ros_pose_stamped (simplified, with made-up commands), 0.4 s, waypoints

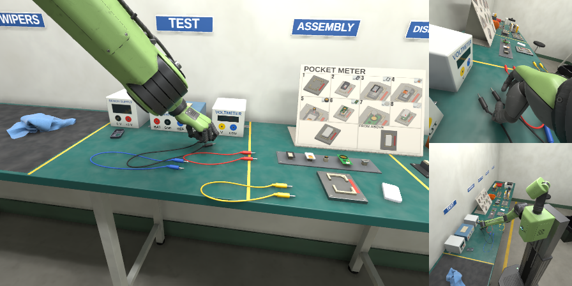R 339 -564 26, 22 -23 -95, -70 -71 2, 17, tips 17 24 106, 17 69 108, 6 44 74, -10 40 66. Base. Camera -341 -323 367, 83 -34 -44, -37 -93 3
pose: {position: {x: 0.3386, y: -0.5639, z: 0.0263}, orientation: {x: 0.914, y: -0.372, z: 0.147, w: 0.069}}
gripper: {position: 0.0169}
thumb: {thumb_x: 0.0168, thumb_y: 0.0243, thumb_z: 0.1060}
index: {index_x: 0.0173, index_y: 0.0688, index_z: 0.1078}
middle: {middle_x: 0.0060, middle_y: 0.0436, middle_z: 0.0739}
ring: {ring_x: -0.0099, ring_y: 0.0401, ring_z: 0.0663}
base: {forward: 0.0000, left: 0.0000, turn_left: 0.000}

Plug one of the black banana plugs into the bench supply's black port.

pose: {position: {x: 0.3367, y: -0.5776, z: 0.0110}, orientation: {x: 0.927, y: -0.338, z: 0.154, w: 0.060}}
gripper: {position: 0.0161}
thumb: {thumb_x: 0.0169, thumb_y: 0.0251, thumb_z: 0.1060}
index: {index_x: 0.0172, index_y: 0.0689, index_z: 0.1078}
middle: {middle_x: 0.0059, middle_y: 0.0439, middle_z: 0.0737}
ring: {ring_x: -0.0102, ring_y: 0.0400, ring_z: 0.0661}
